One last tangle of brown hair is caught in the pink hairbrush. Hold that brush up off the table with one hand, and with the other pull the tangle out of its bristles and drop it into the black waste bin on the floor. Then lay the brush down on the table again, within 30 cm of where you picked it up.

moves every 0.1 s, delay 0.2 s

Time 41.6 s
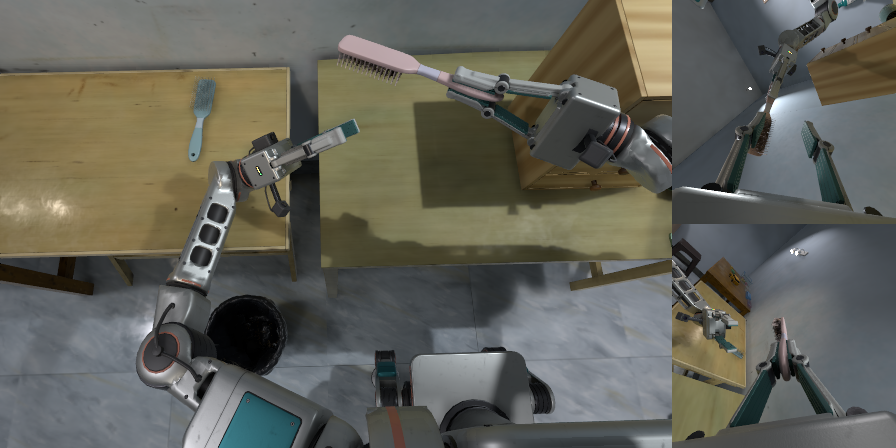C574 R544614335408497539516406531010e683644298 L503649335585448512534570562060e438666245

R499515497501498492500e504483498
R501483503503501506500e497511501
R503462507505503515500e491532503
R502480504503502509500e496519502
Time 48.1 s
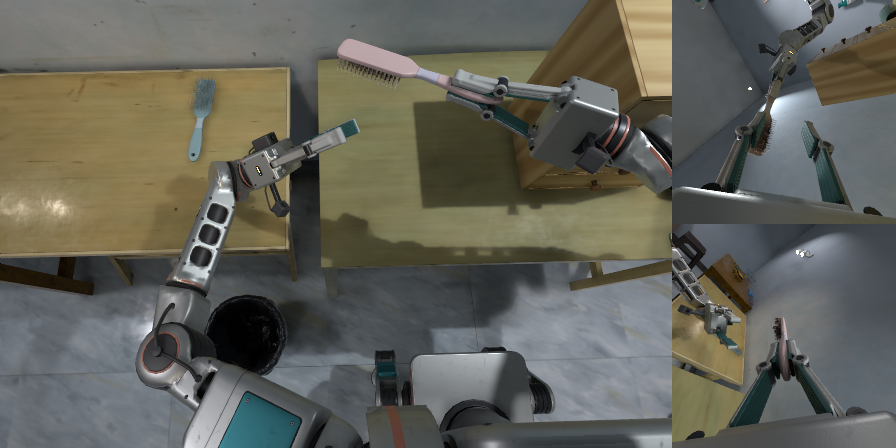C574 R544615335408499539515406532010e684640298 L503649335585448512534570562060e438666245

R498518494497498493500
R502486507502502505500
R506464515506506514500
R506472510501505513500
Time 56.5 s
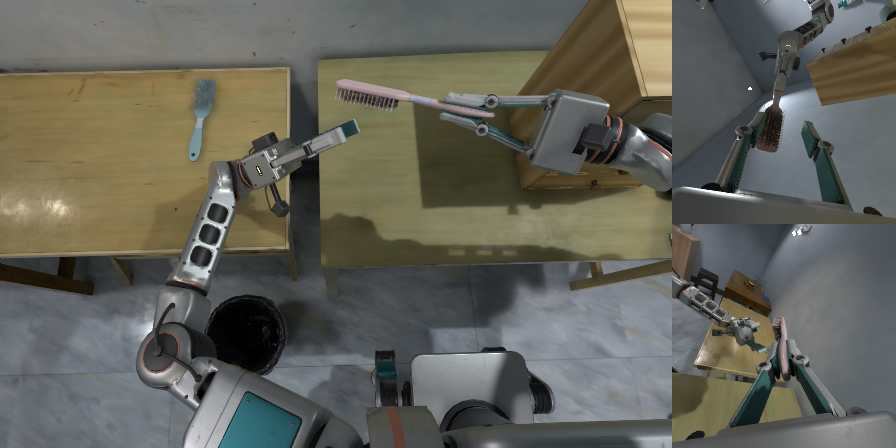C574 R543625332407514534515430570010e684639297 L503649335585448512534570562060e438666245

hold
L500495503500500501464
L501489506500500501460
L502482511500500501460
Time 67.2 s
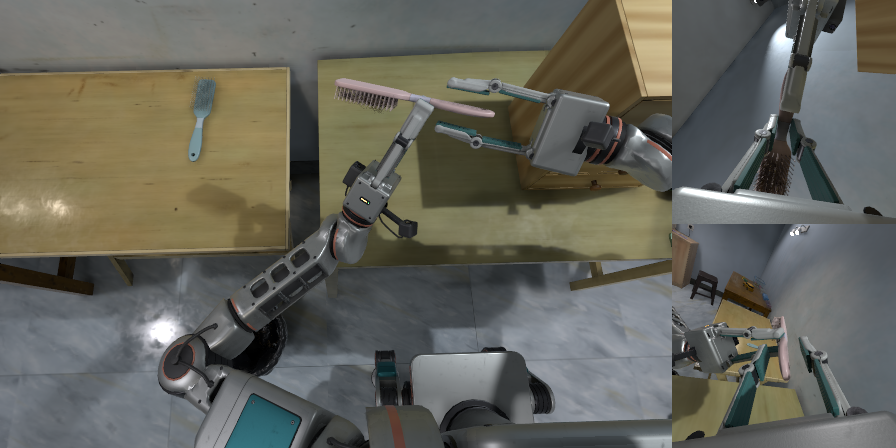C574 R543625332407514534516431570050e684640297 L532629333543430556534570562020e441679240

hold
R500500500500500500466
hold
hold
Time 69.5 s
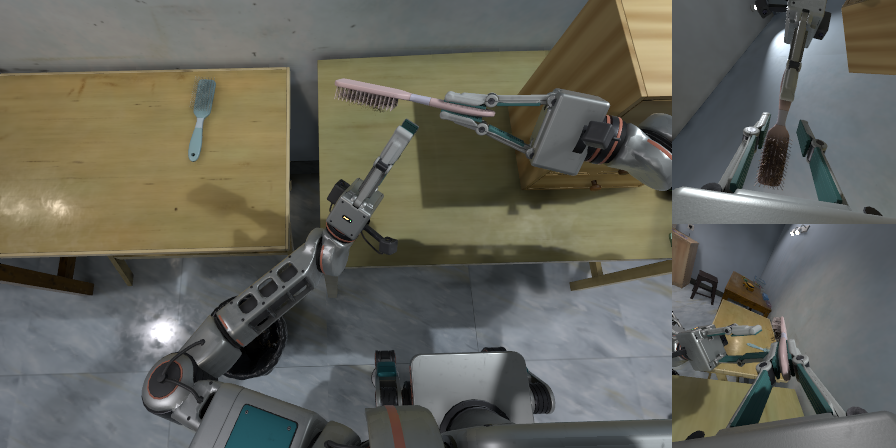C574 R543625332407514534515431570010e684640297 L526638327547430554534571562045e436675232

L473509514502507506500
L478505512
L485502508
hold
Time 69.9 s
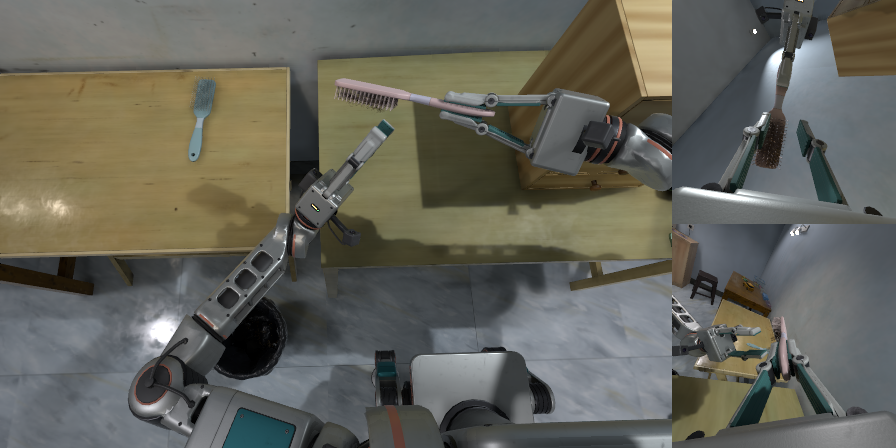C574 R543625332407514534516431570010e684640297 L516643331559433545533571562045e434670232

hold
hold
hold
hold
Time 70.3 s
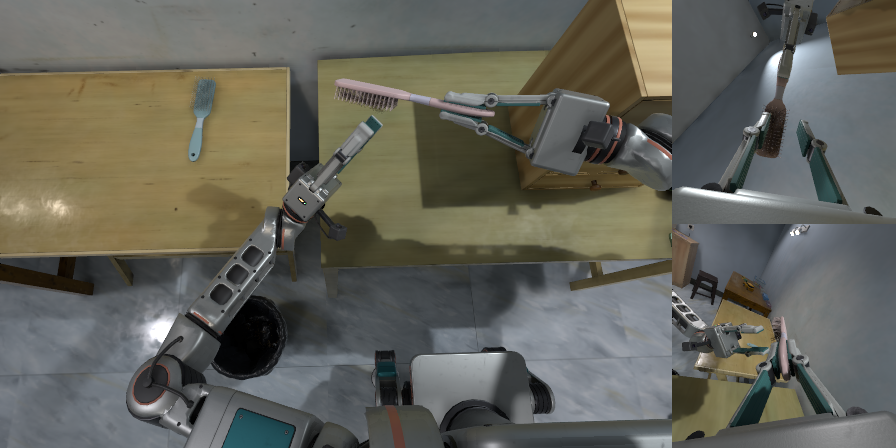C574 R543625332407514534515431570010e684640297 L513644333560433544534571562045e434670232

L501497503501500500488
L503493505
L505489508e502497508
L507487510500499501500
L506489509
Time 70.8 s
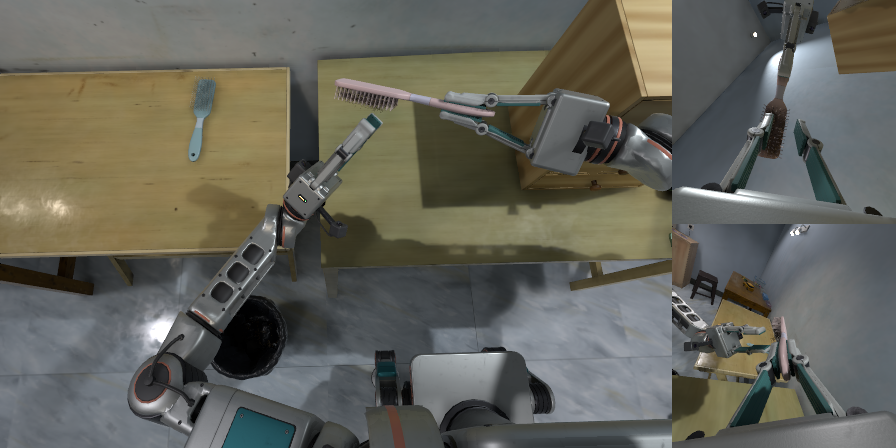C574 R543625332407514534516431570010e684640297 L513643334560433543534570563033e434670233

L505492506
L502496504
hold
hold
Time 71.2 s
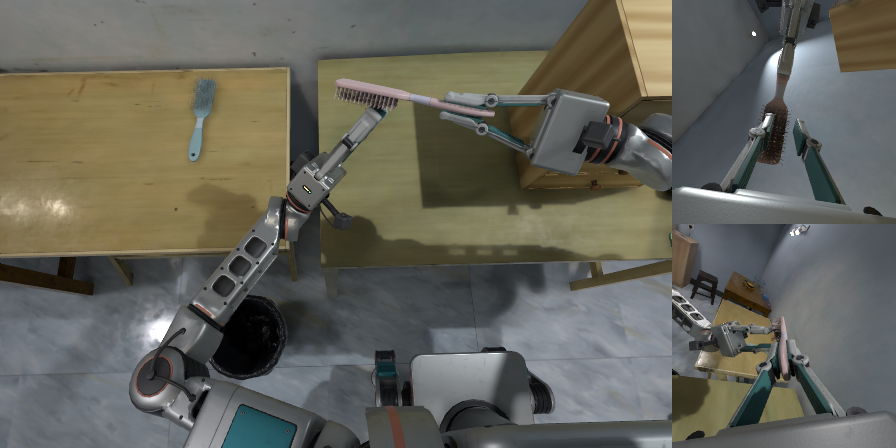C574 R543625332407514534515431570010e684640297 L515639337560433544533571563033e435669235

L500500500500500500467
hold
hold
hold
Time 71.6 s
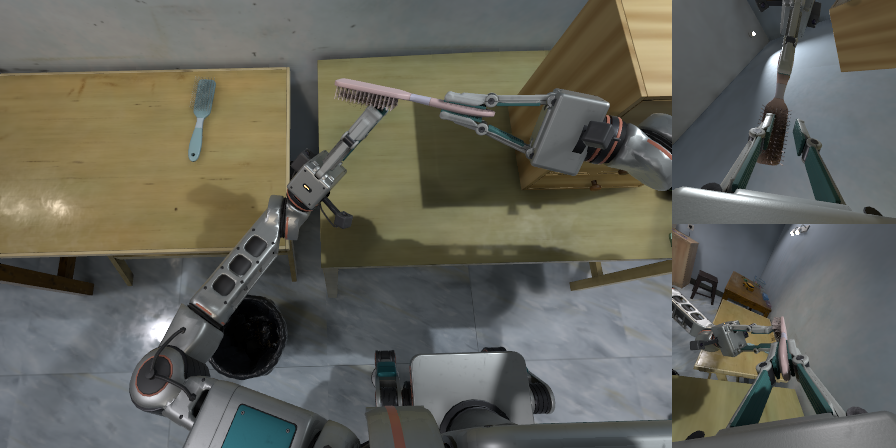C574 R543625332407514534516431570010e684640297 L515639337560433544533571563032e435669236

hold
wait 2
L499502498
L498504497
L496507494
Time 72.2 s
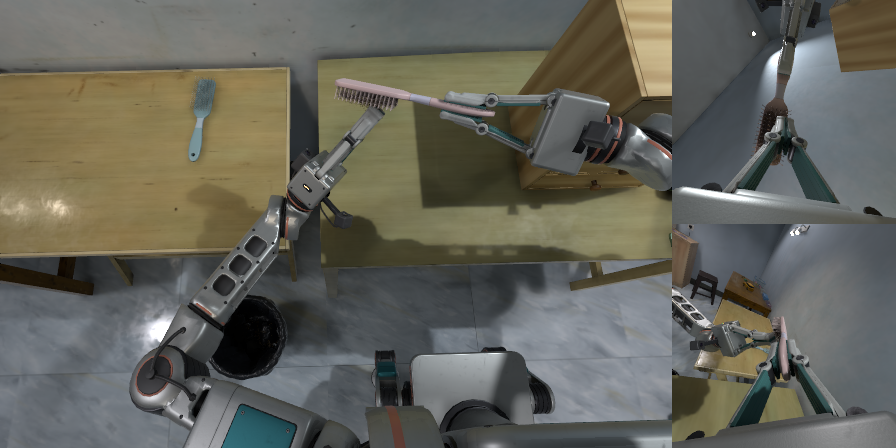C574 R543625332407514534516431570010e684640297 L515639337560433544533571563000e435669236

L494510491
L491514488
L487518487
L481522486
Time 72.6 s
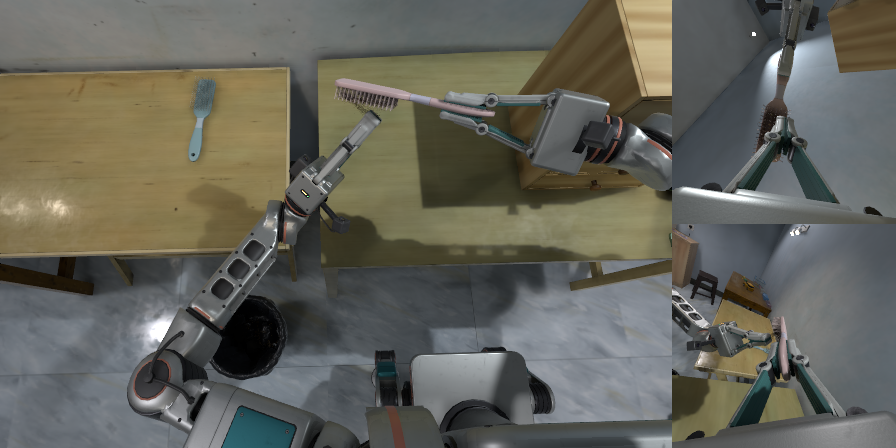C574 R543625332407514534515431570010e684640297 L514641335560433544533571563000e434669234

L476524486
L476522487
L480518489
L488511494
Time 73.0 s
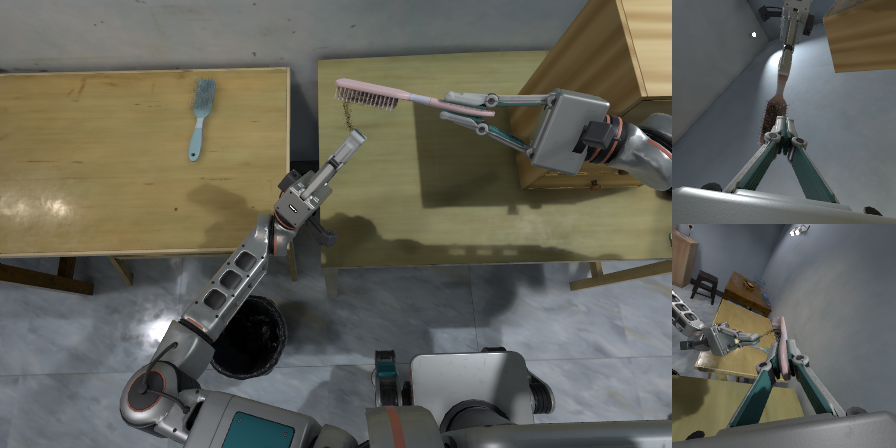C574 R543625332407514534515431570010e684640297 L507649330560433544533571563000e433668230

L494506497
hold
hold
hold
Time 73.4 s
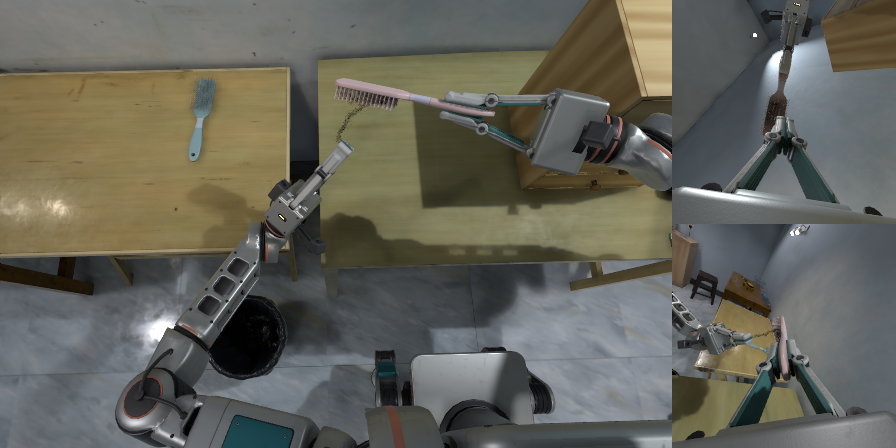C574 R543625332407514534515431570010e684640297 L503652328560433544533571563000e432667227

L500504497
L499508492
L497514485
L496519480
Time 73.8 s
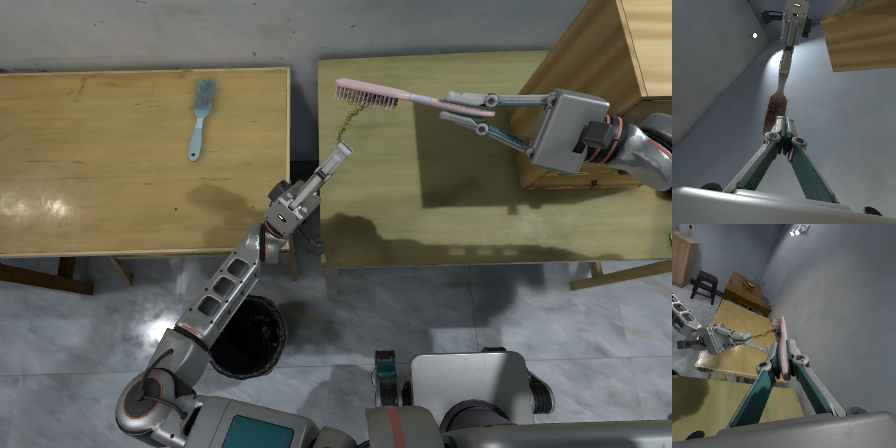C574 R543625332407514534515431570010e684640297 L503653328560433544533571563000e432667227

L495522477
L495523477
L495520480
L497515485
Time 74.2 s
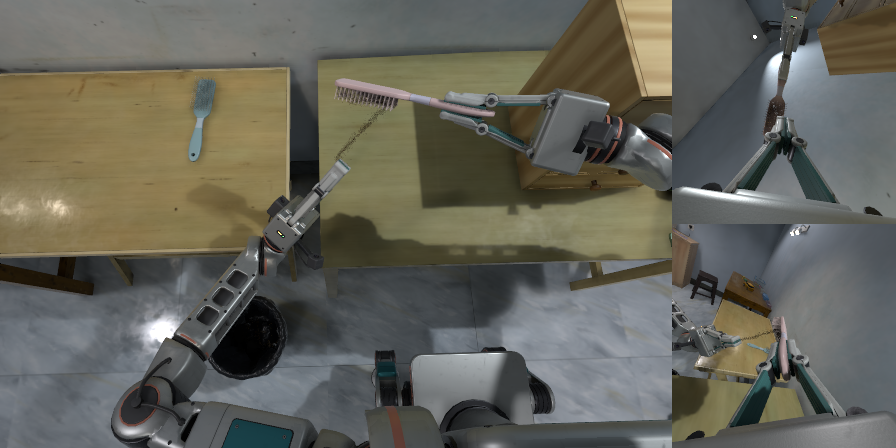C574 R543625332407514534515431570010e684640297 L502659321560433544533571563000e431667223

L498509491
hold
hold
hold
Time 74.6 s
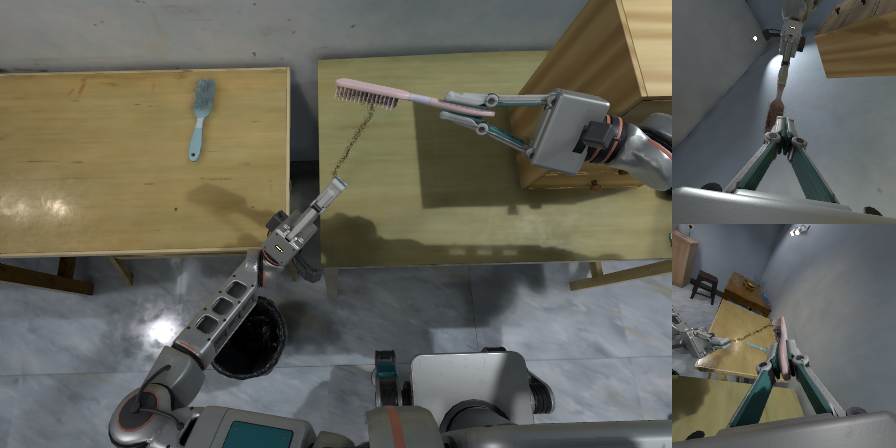C574 R543625332407514534515431570010e684640297 L501664316560433544533571563000e430667221

hold
L498503497
L495507495499500499500
L488511494495500498500
L482512495489500496500
L475509501480500492500
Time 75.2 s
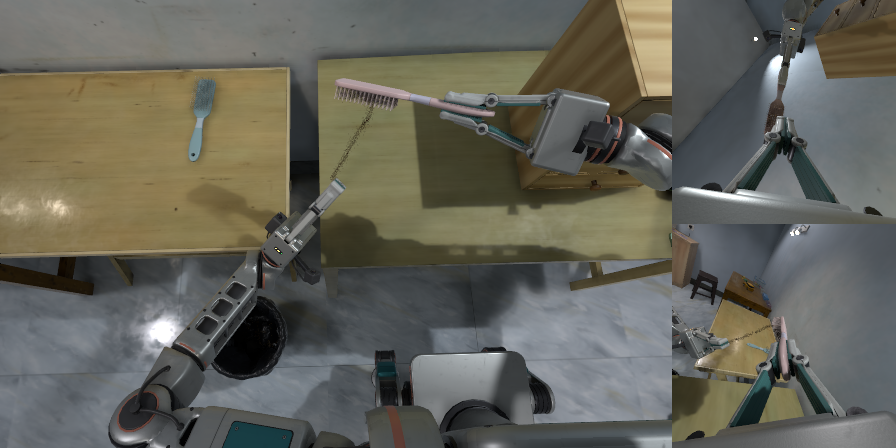C574 R543625332407514534515431570010e684640297 L500665316560433544533571563000e430667220

L471505508471499488500
L468502512464498485500
L465501513461498483500
L463501509460497482500
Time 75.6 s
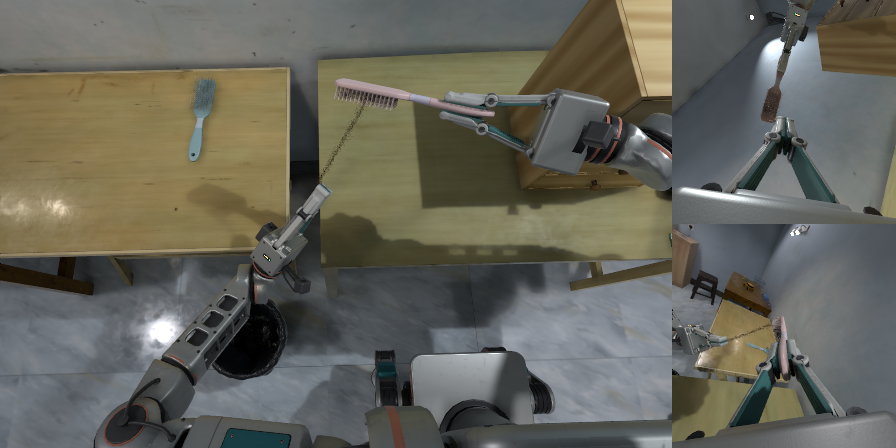C574 R543625332407514534515431570010e684640297 L493668316555439557539579548000e428660215

R500500500 L462502503460495480500
R499502499496501501500 L461503495460493479500e502423470
R498504498492501502500 L460503488461492478500
R495508497484502504500 L458503480462490477500
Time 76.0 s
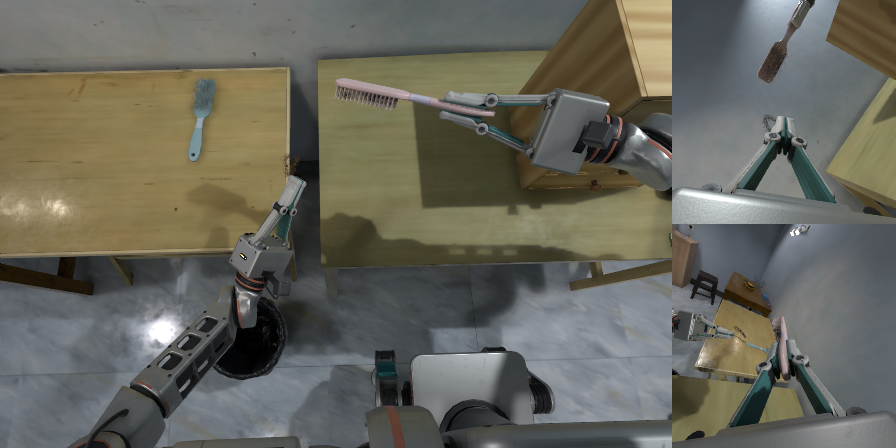C574 R543625332407514534515431570010e684640297 L480669319542461582554583512000e425640207

R492512496478502506500 L457503473463488477500
R490515495472503507500 L456504465464486477500
R489516494469503508500 L456506459466484477500
R489517494467504509500 L457515454469483478500
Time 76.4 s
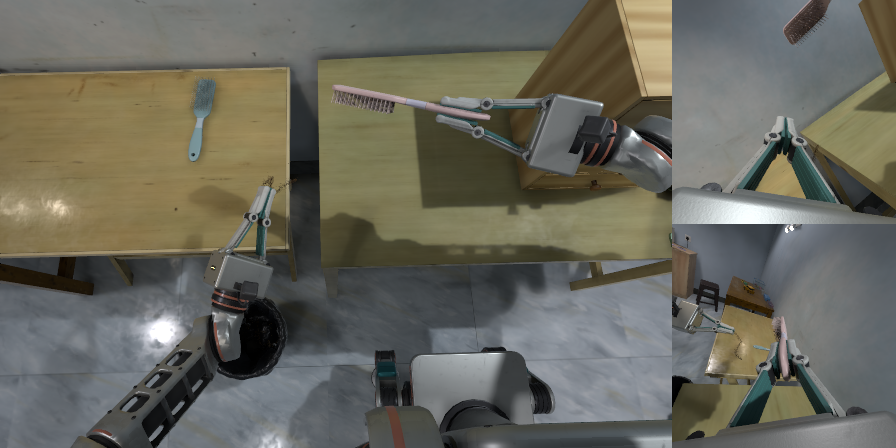C574 R542627331407516533519443580010e682643298 L467670314527493596574565484000e429613197

R488518494466504509500 L460527452472483480500
R488518495466504509500e484527499 L464543453476483482500
R488517494466503509500 L467556456480484485500
R488517494466503508500 L472566460483486487500
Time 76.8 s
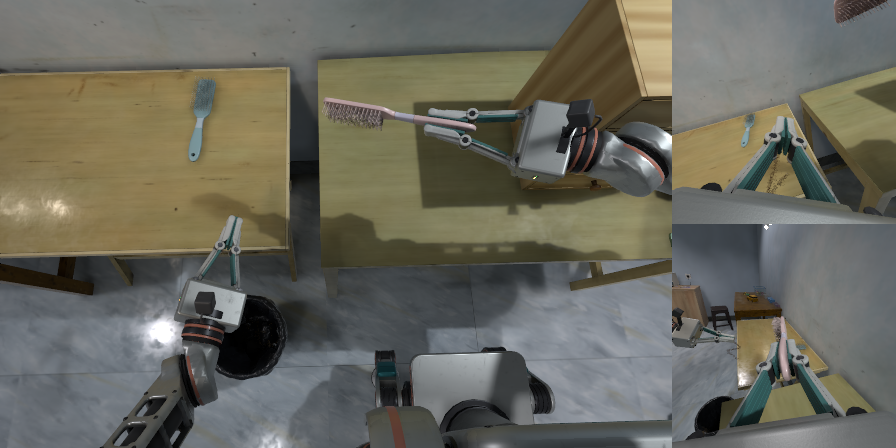C574 R538633329407518531526478594010e676653298 L453674299511524596591537480000e442590187

R488517494466503508500 L476573464486488490500
R488517494467504508500 L480576469489489492500e474536518
R488517494467504509500 L484579473491490494500
R488517494467504509500 L485581475491491495500
